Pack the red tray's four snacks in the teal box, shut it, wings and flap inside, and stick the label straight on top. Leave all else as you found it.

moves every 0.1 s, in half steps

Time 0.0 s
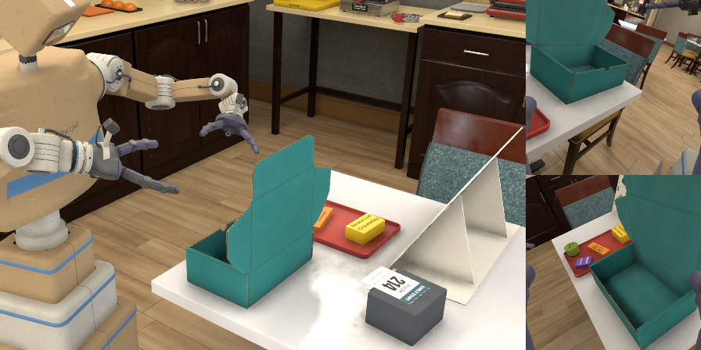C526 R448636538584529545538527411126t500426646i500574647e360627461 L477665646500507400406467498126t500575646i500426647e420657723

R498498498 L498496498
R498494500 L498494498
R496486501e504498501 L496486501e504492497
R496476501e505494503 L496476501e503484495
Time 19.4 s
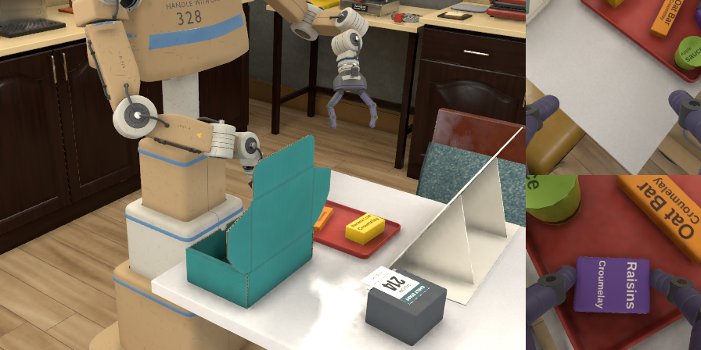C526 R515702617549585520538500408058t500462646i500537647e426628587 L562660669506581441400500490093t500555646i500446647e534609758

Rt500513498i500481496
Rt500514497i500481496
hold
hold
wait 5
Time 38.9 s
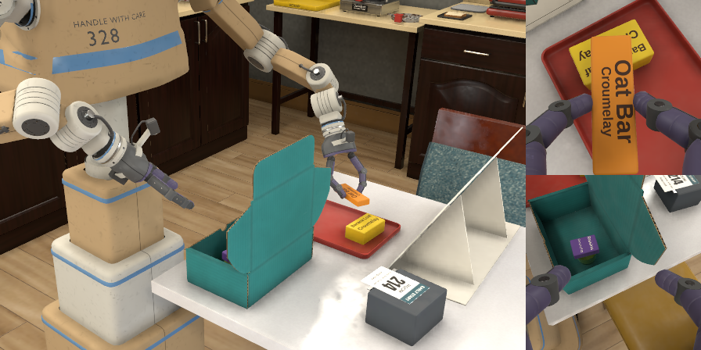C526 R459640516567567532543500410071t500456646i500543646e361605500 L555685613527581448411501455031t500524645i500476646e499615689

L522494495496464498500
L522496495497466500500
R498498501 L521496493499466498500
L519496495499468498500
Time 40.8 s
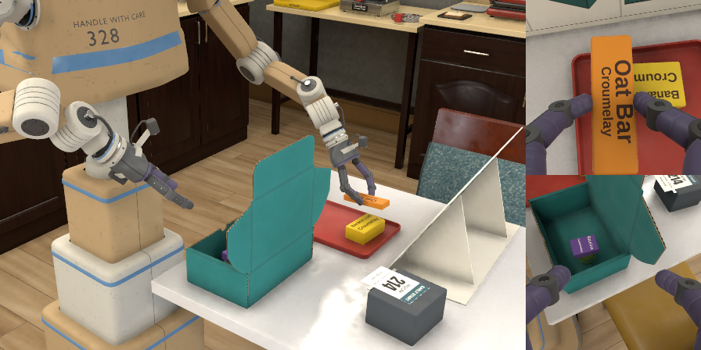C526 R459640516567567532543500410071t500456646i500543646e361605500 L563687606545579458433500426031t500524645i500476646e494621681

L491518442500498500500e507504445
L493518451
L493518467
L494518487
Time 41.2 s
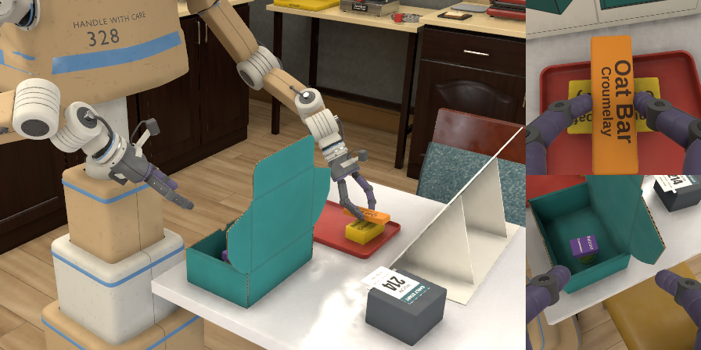C526 R459640515567567532543500410071t500456646i500543646e361605500 L562692597546579459433500426031t500524645i500476646e495622671

L496518498t500491498i500513496
L498510501t500497499i500505499
R498498501 L498502501t500501500i500499500
Lt500503500i500497500
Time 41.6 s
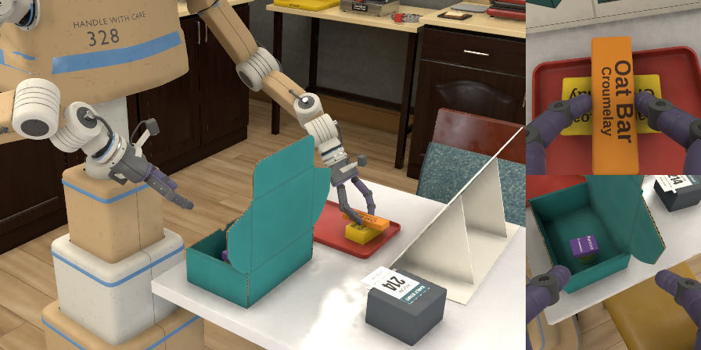C526 R459640515567567532543500410071t500456646i500543646e361605500 L562694597546579459433500426033t500525646i500476646e495623669

Lt500505500i500495500
Lt500517500i500483500
Lt500527500i500473500
Lt500534500i500466500
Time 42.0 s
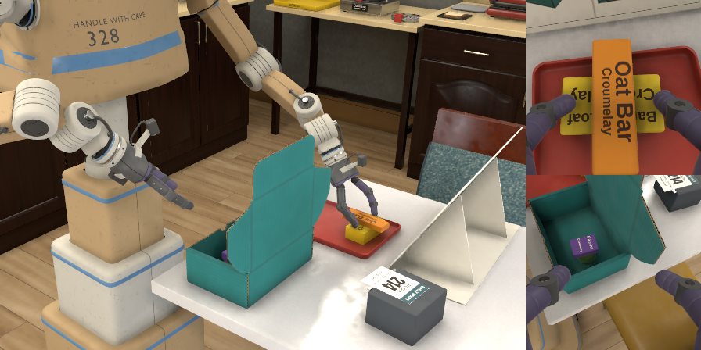C526 R459640515567567532543500410071t500456646i500543646e361605500 L562694597546579459433500426076t500548646i500455647e494623669

Lt500522500
hold
Lt500503500
hold
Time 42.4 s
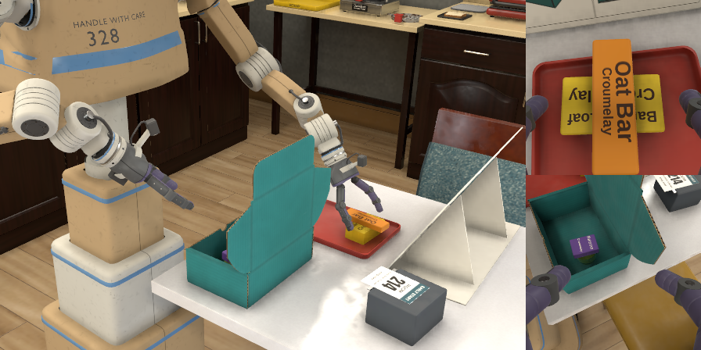C526 R459640515567567532543500410071t500456646i500543646e361605500 L562694597546579459433500426111t500564646i500436647e495623669

hold
hold
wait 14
L498498501
L498512501
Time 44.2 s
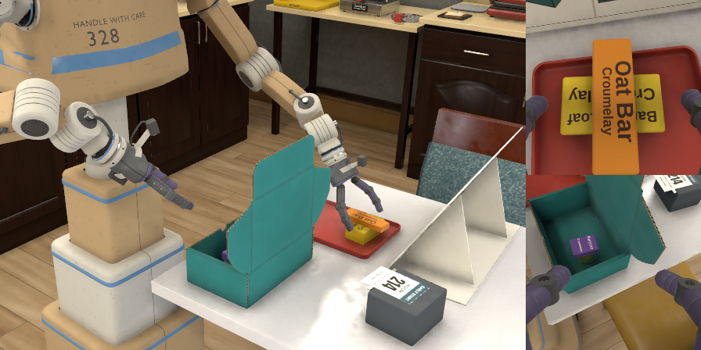C526 R459640515567567532543500410071t500456646i500543646e361605500 L562694597546579459433500426113t500565646i500436647e494623669

L498526501
L498528501
L497524503
L497512503
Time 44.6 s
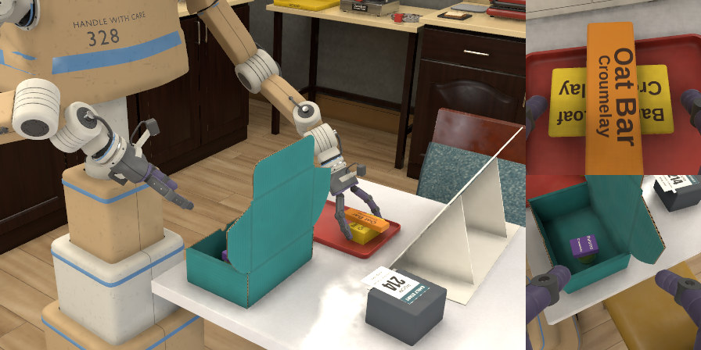C526 R459640515567567532543500410071t500456646i500543646e361605500 L562701597546579459433500426113t500565646i500436647e494623666

hold
L498498501
Lt500494500i500505500
hold
Li500505500
Li500505500
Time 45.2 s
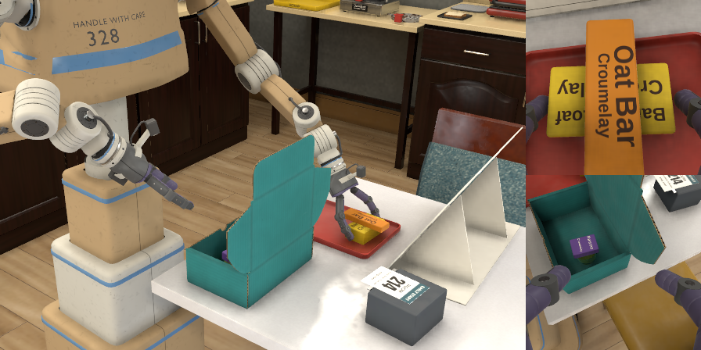C526 R459640515567567532543500410071t500456646i500543646e361605500 L562701597546579459433500426101t500559646i500442647e494623665

Lt500499500i500505500
Lt500498500i500505500
Lt500497500i500505500
Lt500497500i500506500
Lt500497500i500506500
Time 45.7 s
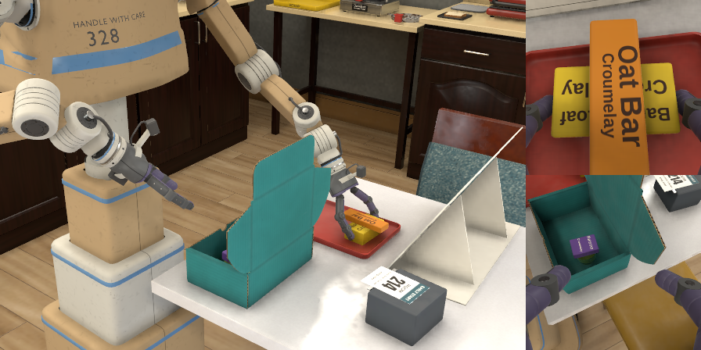C526 R459640515567567532543500410071t500456646i500543646e361605500 L562701597546579459433500426093t500556646i500447646e494623665

Lt500501500i500501500
Lt500496501i500508501
Lt500490501i500515501
Lt500486501i500521500
Lt500487500
Lt500486500i500521499
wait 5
L497494503
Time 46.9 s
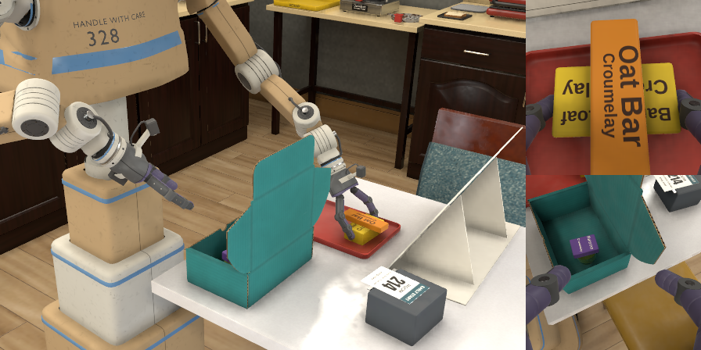C526 R459640515567567532543500410071t500456646i500543646e361605500 L561701597546579459433500426089t500555646i500449647e494623665

L495476504
L495454507
L492434509
L483424511500502500500e506494545
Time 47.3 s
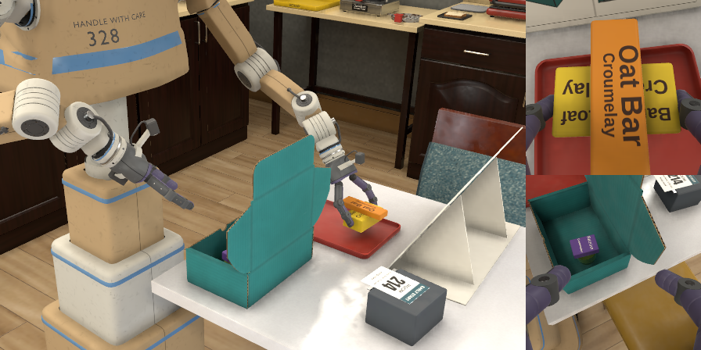C526 R459640515567567532543500410071t500456646i500543646e361605500 L560691598546579459433500426089t500555646i500449647e493623671

L464430522500508500500e500494557
L444440536500514500500e489496569
L426456546500518500500e480494576
L415468547500520500500e477490579
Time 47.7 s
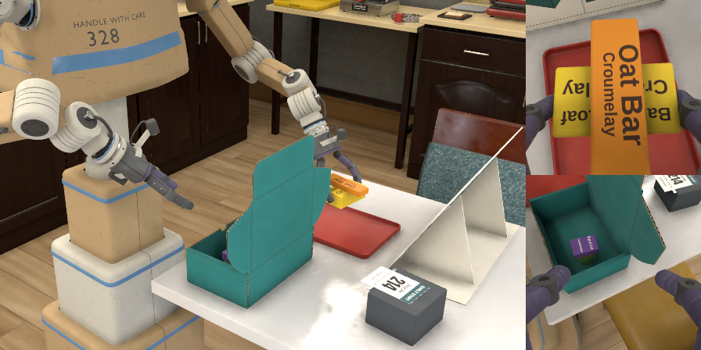C526 R459640515567567532543500410071t500456646i500543646e361605500 L547680606542579455426501433089t500555646i500449647e491622687

L408472537498526501500
L412472519498532501500
L419474500501538502500
L431478482501538502500
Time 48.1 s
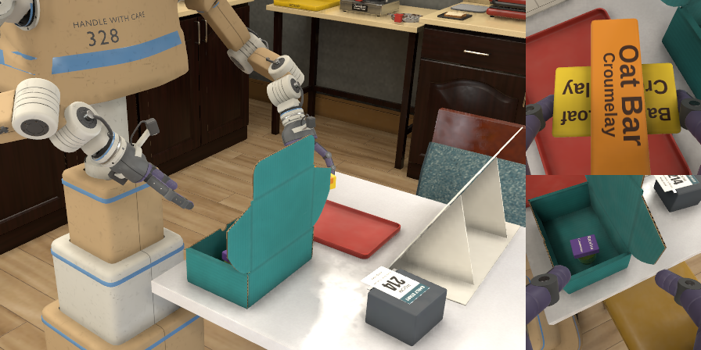C526 R459640516567567532543500410071t500456646i500543646e361605500 L529674608530579446412501453089t500555646i500449647e488619699

L439480470498536501500
L440482462498538501500
L440484446501538502500
L441486432501536502500
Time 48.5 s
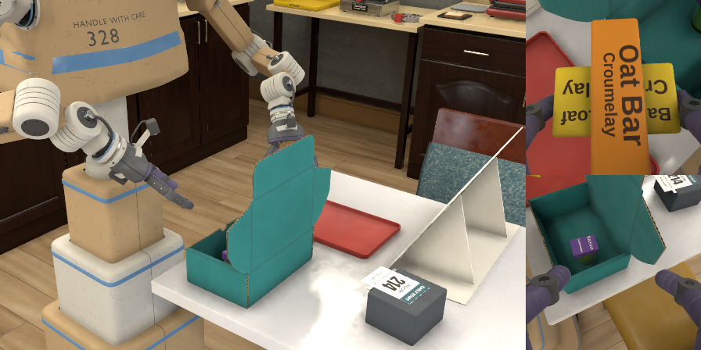C526 R459640516567567532543500410071t500456646i500543646e361605500 L516671597514579440403501478089t500555646i500449647e491619695

L446492420501534502500
L450494412503532500500
L453494412503528500500
L457494416503526500500
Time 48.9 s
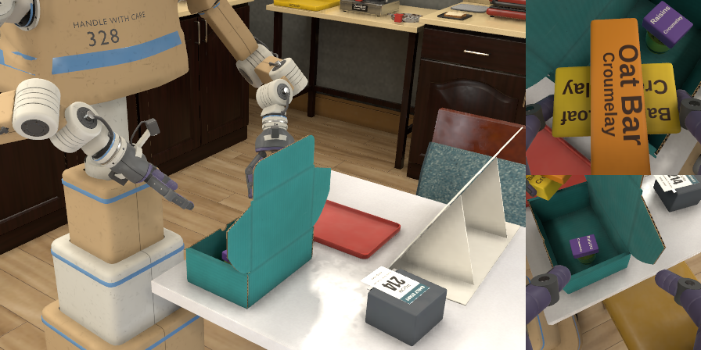C526 R459640515567567532543500410071t500456646i500543646e361605500 L506671581502580440400501498089t500555646i500449647e495622676

L465496436503520500500
L477496459501514502500
L486496480
L495496494500502500500
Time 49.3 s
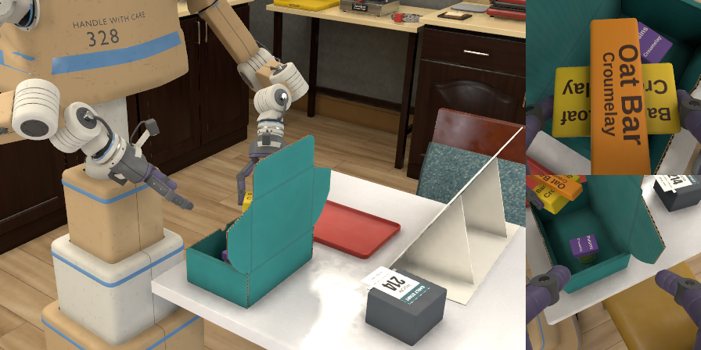C526 R459640515567567532543500410071t500456646i500543646e361605500 L501671570495581442400500509089t500555646i500449647e496622665

hold
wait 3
L501496504
hold
L501496504
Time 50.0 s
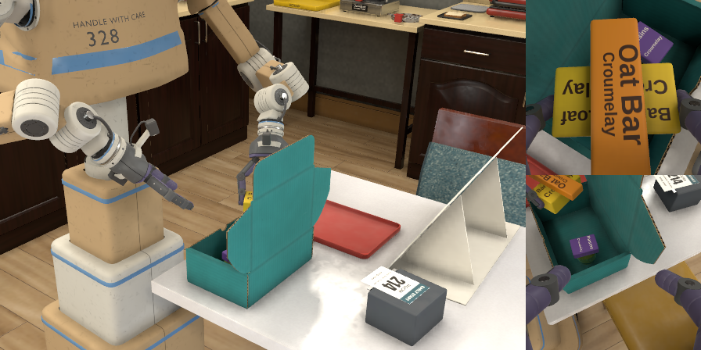C526 R459640515567567532543500410071t500456646i500543646e361605500 L501671570495581442400500509089t500555646i500449647e496622665

hold
hold
hold
R516490497503500500500 L498500501500508500500
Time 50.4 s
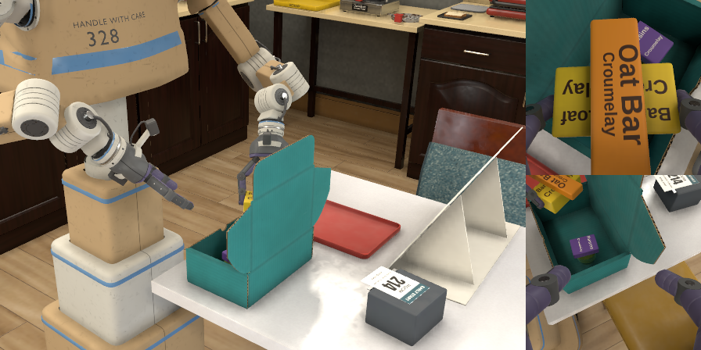C526 R459640515567567532543500410071t500456646i500543646e361605500 L501671570495581442400500509089t500555646i500449647e496622665

R536480493507498499500 L500502503500516500500
R559472487510498500500 L500504503498526501500
R574466483513498500500e584464488 L500506503498532501500
R584460480514498501500e592446486 L500506503500536500500
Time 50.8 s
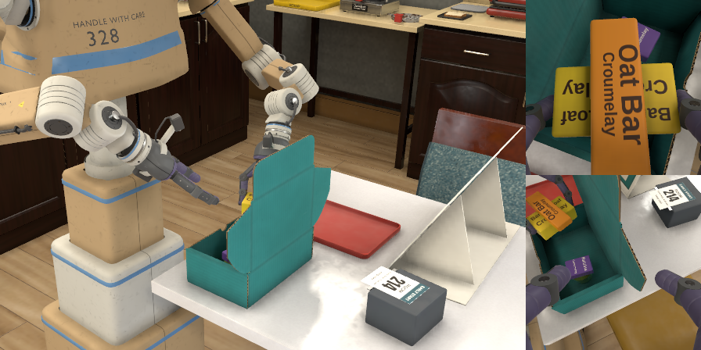C526 R473634512566564539545508411071t500456646i500543646e373601498 L501673570483581444405500530089t500555646i500449647e499619663

R587458480514498501500e598434489 L498508501500538500500
R586458478513500500500e602428498 L497518500500534500500
R586458478513500500500e611418517 L499526498500526500500
R579466495513500500500e612418532 L497538497500516500500
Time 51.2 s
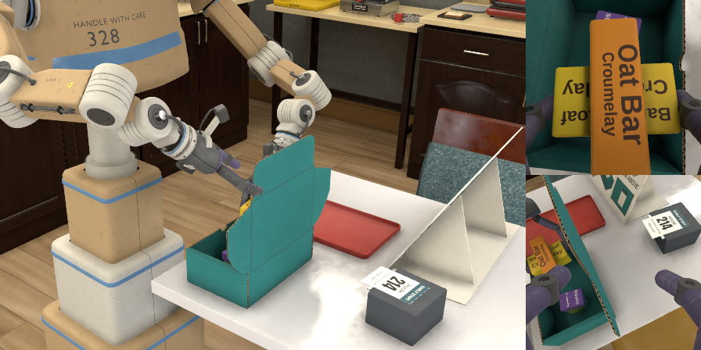C526 R492626507565559547546518413071t500456646i500543646e395585498 L500678570470581449414500550089t500555646i500449647e502615656

R573476513511500501500e609416550 L498548494
R566482526e598430562 L498554494
R563488544e577462561 L498560494
R559496568e558488558 L496560493
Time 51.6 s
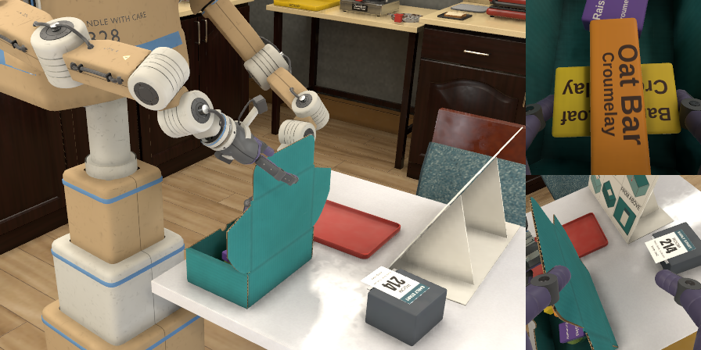C526 R505623513565557550547522414071t500456646i500543646e415572509 L500689568469581450414499552089t500555646i500449647e500616650

R554502577500502500500 L496552493
R543504568 L495540494
R529504551 L496530495
R514500533 L496520498t500492500i500512500
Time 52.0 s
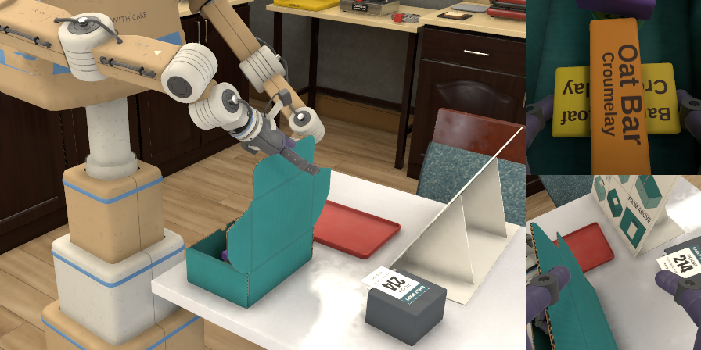C526 R517625527565557550546522414071t500456646i500543646e423572519 L500700566469581449414500552090t500555646i500449647e497615642

R503498516 Lt500499500i500501500
R495496507 Lt500502500i500498500
Lt500504500i500496500
Lt500505500i500494500
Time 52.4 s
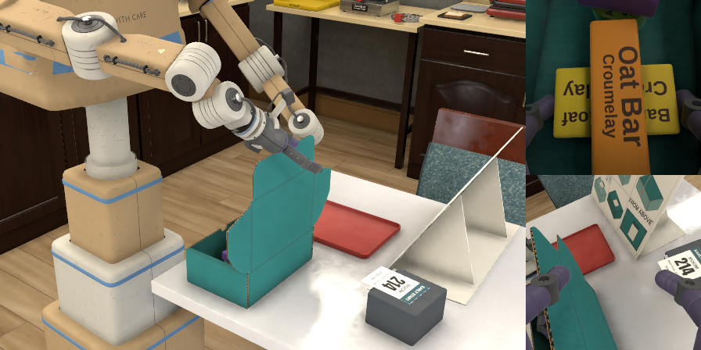C526 R518624528565557550546522414071t500456646i500543646e424571520 L500701566470581449414500551095t500558646i500446647e496614640

Lt500503500
Lt500501500i500497500
Lt500499500
hold
Lt500499500
L495486504
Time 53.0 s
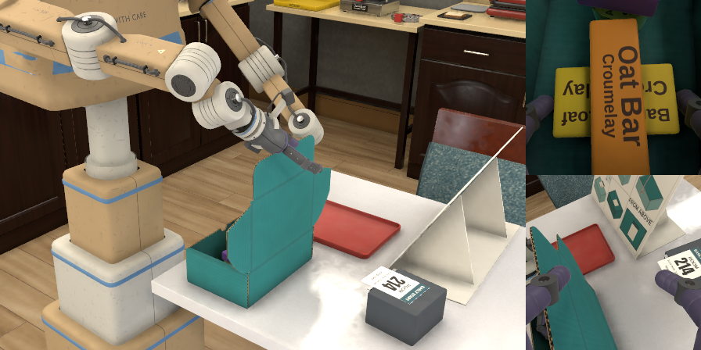C526 R517625528565557550546522414071t500456646i500543646e424571520 L500701566470581449414500551101t500559646i500442647e496614640

L498466507
L499444511
L497428513
L499418514t500490500i500510500
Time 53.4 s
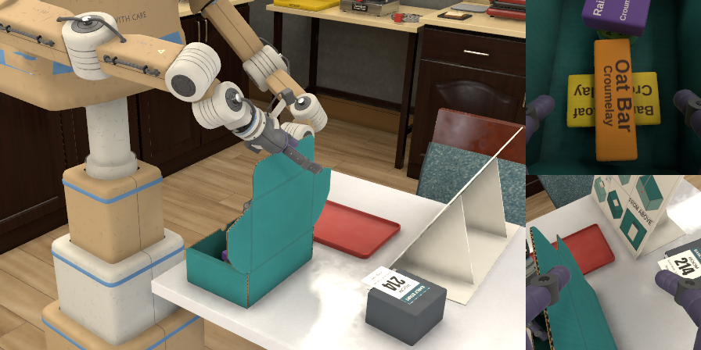C526 R517625528565557550546522414071t500456646i500543646e424572520 L500691568470581449414500551101t500559646i500442647e499616650

L499418514t500488500i500512500
L495422509496496501500i500511500e517490530
L486434501488490502500t500495500i500512500
L475448495480482504500t500497500i500512500
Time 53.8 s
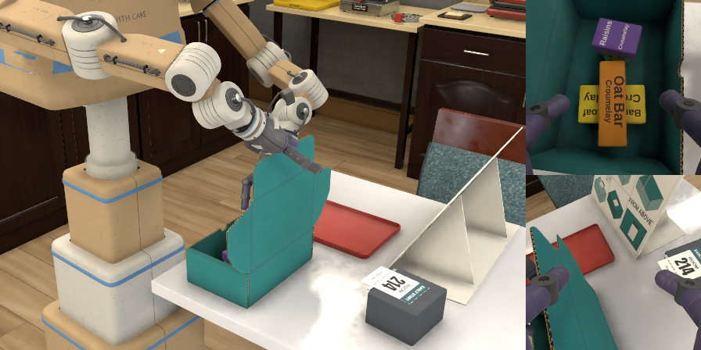C526 R518625528565557550546522414071t500456646i500543646e424571520 L499674569473578443411503546073t500547646i500457647e501616658

L470462489474478503500t500495500i500512500
L469470484473476502500t500493500i500505500
L469474481471474503500t500492500i500504500
L469474481471474503500t500500499
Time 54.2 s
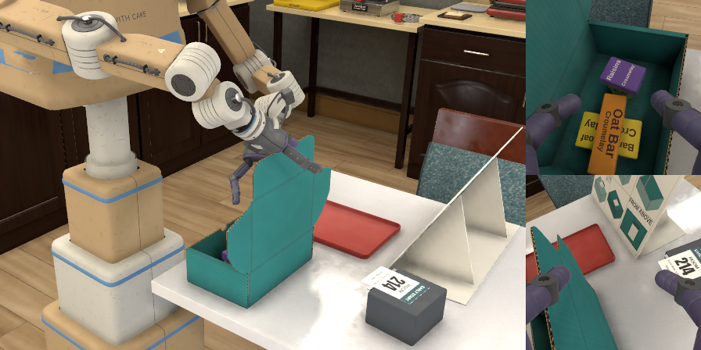C526 R517625528565557550546522414071t500456646i500543646e424571520 L493668565484565426404508528057t500539646i500465647e492624670

L470474483471474503500t500497499i500510498
L469476484471474503500t500495500i500502500
L470476483472472500500t500495500
L476476484472472500500t500500501i500498500
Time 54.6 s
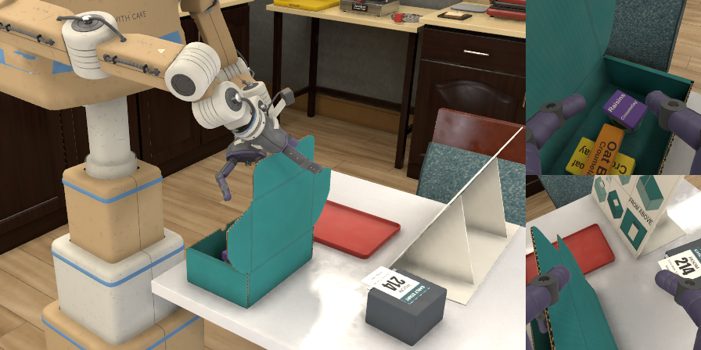C526 R517625528565557550546522414071t500456646i500543646e424571520 L488663562497551414401510510050t500535646i500469646e477631677

L483478486473474502500t500498500i500498500
L491480486471472503500
L499482486472472500500
L503484487472472500500t500499500
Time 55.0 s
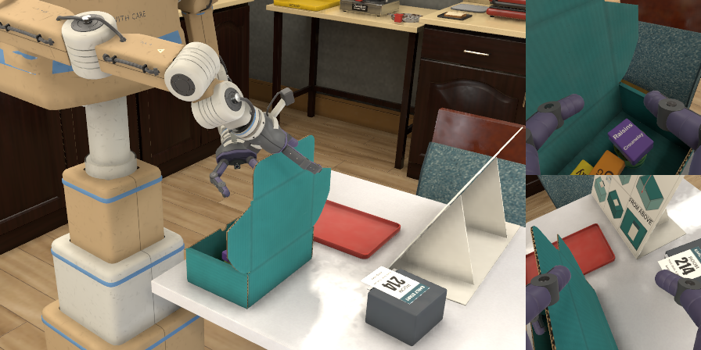C526 R517625528565557550546522414071t500456646i500543646e424571520 L487658558516531406401508486050t500534646i500467646e462634679

L503486487473474502500
L503484487474474500500
L501484489474474500500
L501486492477478501500
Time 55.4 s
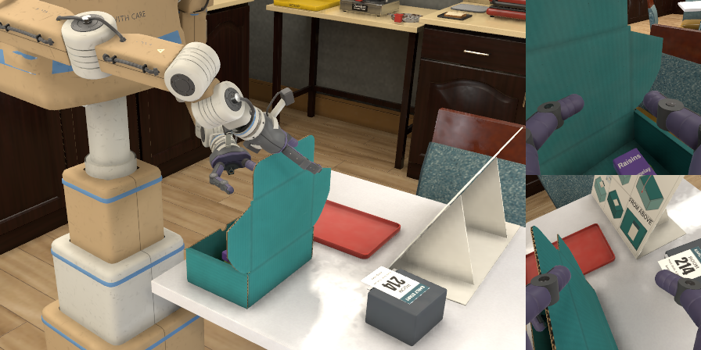C526 R517625528565557550546522414071t500456646i500543646e424571521 L489655555533513406406503467050t500534646i500467646e449635675

L502490493483482501500
L500494497490488500500
hold
L498496501
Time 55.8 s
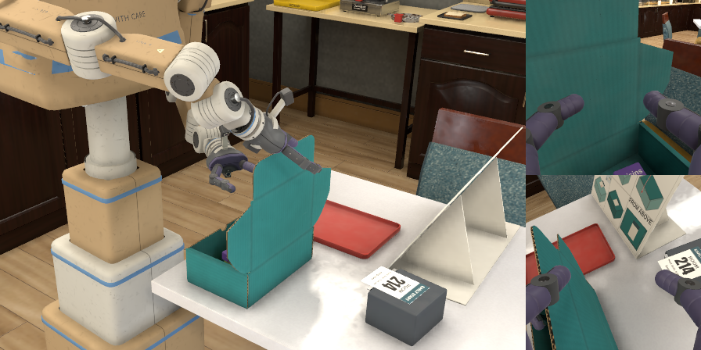C526 R517625528565557550546522414071t500456646i500543646e424571521 L489654555539508408408500461050t500534646i500467646e444635672

hold
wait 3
L497496497
hold
hold
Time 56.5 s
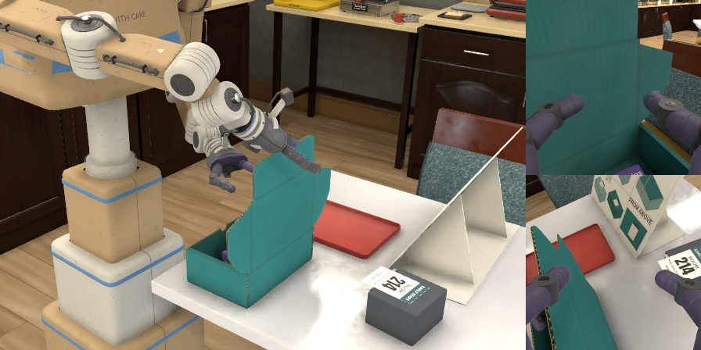C526 R517625528565557550546522414071t500456646i500543646e424571521 L489654554539508408408500461050t500534646i500467646e444635671

hold
R492516506 L502496496
R492534509499500498500 L505496488
R494542508 L508496485
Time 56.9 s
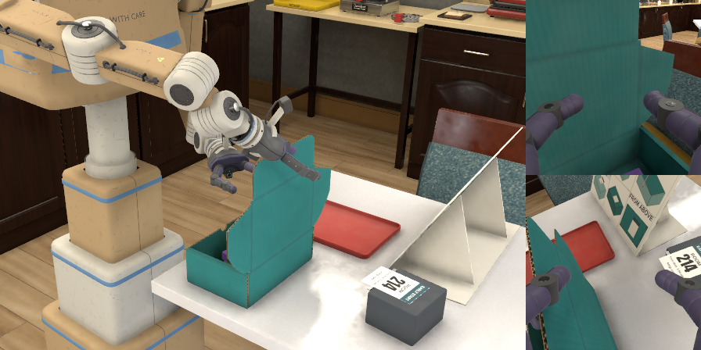C526 R517630528565557549546522414071t500456646i500543646e424574521 L490654552539508408408500461050t500534646i500467646e445635670

R492538509500500500500 L507494486
R481526521501500502500e479536481 L505494488
R470506527e454554457 L502494490
R461492522499500498500 L501494492
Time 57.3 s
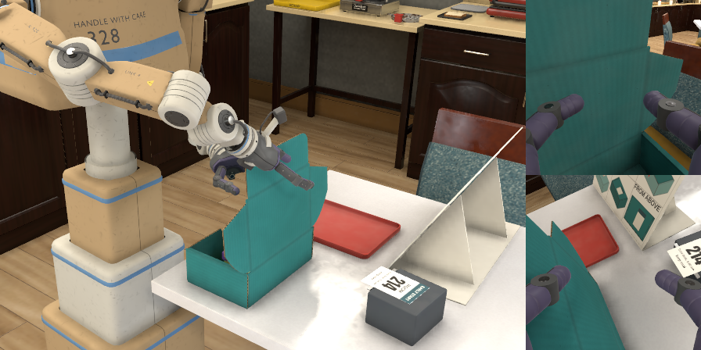C526 R514635532565558550546523414071t500456646i500543646e419582517 L492653550539508408408500461050t500534646i500467646e446636667

R455494524
R453500531 L500498500
R454504535
R457508536
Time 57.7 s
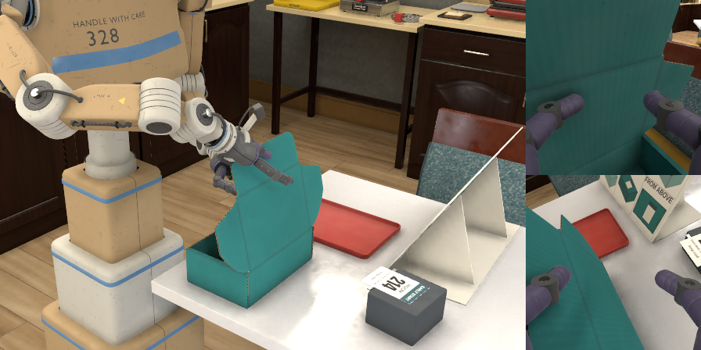C526 R504635538565558549546522414071t500456646i500543646e406596511 L492653549539508408408500461050t500534646i500467646e446636666

R461508532
R466510528
R469514526500498500500
R472518523498498501500 Li500497501
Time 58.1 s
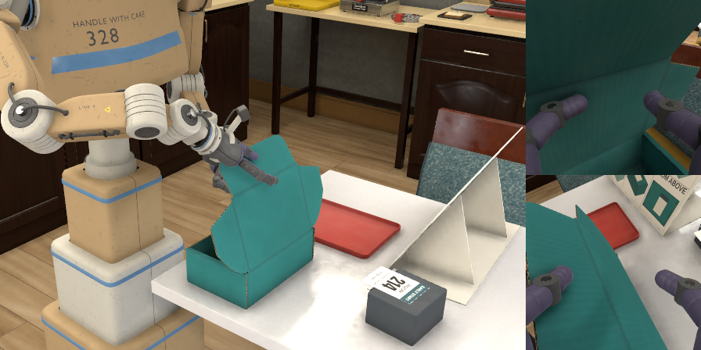C526 R497638543565558549546522414068t500458646i500543646e399603511 L492653549539508408408500461046t500534646i500471645e446636666

R477522522498498504500 L502496499i500495501
R478528521497496505500t500496500 L504498499i500494502
R481534518495496507500 L504498499i500493502
R486534514495496507500t500494501 L504502499i500492502
